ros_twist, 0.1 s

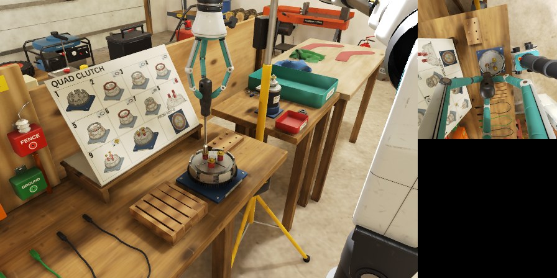R 475 -179 267, 1 5 -100, -74 67 2, 26, tips 0 -18 198, 15 11 198, -19 9 199. Base. Camera 59 414 591, 48 -69 -54, -82 -57 0

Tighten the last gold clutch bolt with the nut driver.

twist: {linear: {x: 0.003, y: 0.003, z: 0.001}, angular: {x: 0.00, y: 0.00, z: 0.45}}
gripper: {position: 0.032}
thumb: {thumb_x: 0.000, thumb_y: -0.026, thumb_z: 0.007}
index: {index_x: 0.038, index_y: -0.004, index_z: 0.020}
middle: {middle_x: -0.016, middle_y: 0.043, middle_z: 0.025}
cmd_vel: {linear: {x: 0.000, y: 0.000}, angular: {z: 0.00}}
